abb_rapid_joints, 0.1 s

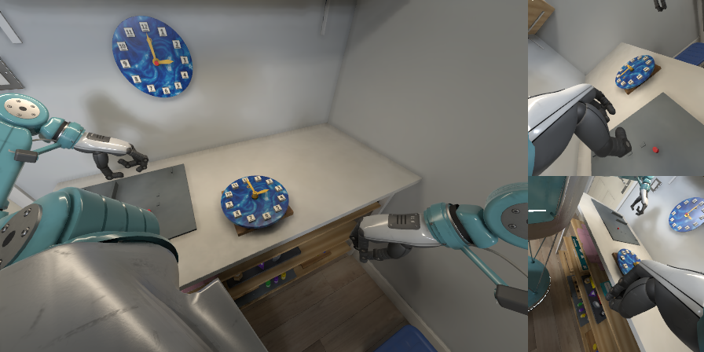R joints 93 21 -80 100 101 -65 -29, 420 40 143, 0 0 -100, -26 97 0, 0, tips 11 42 121, 22 48 125, 3 51 126. L joints -51 38 98 100 107 -98 -51, 139 602 173, 5 -5 -100, -97 26 -6, 18, tips 17 -24 106, 17 -70 108, 6 -43 74. Torso joints 240. Base. Head 47 41. Camera 153 62 503, 52 55 -66, 73 -68 0
T_ROB_R: MoveAbsJ [92.6,20.7,-80.1,99.9,101.0,-65.4,-29.3], vmax, fine, tool0;
T_ROB_R: g_MoveTo 0.0;
T_ROB_R: Set_thumb [11.1,42.5,121.4];
T_ROB_R: Set_index [22.0,48.1,125.0];
T_ROB_R: Set_middle [3.4,50.9,125.6];
T_ROB_L: MoveAbsJ [-50.6,37.8,98.5,100.2,106.9,-98.1,-50.9], vmax, fine, tool0;
T_ROB_L: g_MoveTo 18.0;
T_ROB_L: Set_thumb [17.0,-23.5,106.1];
T_ROB_L: Set_index [17.0,-70.1,107.7];
T_ROB_L: Set_middle [6.4,-43.1,74.0];
Set_torso [240.3];
Set_base [0.0,0.0,0.0];
Set_head [46.9,41.0];

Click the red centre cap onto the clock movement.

T_ROB_R: Set_thumb [10.4,42.5,121.4];
T_ROB_R: Set_index [21.7,47.0,124.9];
T_ROB_R: Set_middle [3.0,50.0,125.5];
T_ROB_L: MoveAbsJ [-52.5,38.2,100.4,99.2,105.5,-100.1,-54.0], vmax, fine, tool0;
T_ROB_L: g_MoveTo 18.5;
T_ROB_L: Set_thumb [17.0,-23.6,106.1];
T_ROB_L: Set_index [17.6,-70.7,108.3];
T_ROB_L: Set_middle [6.4,-43.1,74.1];
Set_base [-0.1,0.1,0.0];
